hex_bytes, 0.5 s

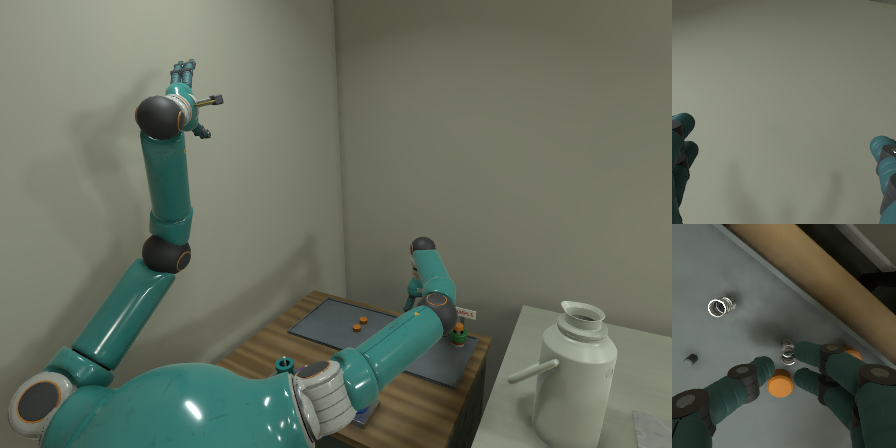R 230 701 1096, 0 100 0, 99 0 15, 14, tips 0 -16 146, 12 15 147, -12 15 147. L -305 26 935, -5 -8 100, 12 99 8, 126, tips 0 75 145, 12 -74 147, -12 -74 147. Base. Camera 756, -2 33 94, 100 5 0

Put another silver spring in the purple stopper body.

7FF8018C9800800800FFF8008448008007C08018007B4802800800800800800800000800800800800800800800800800800800800
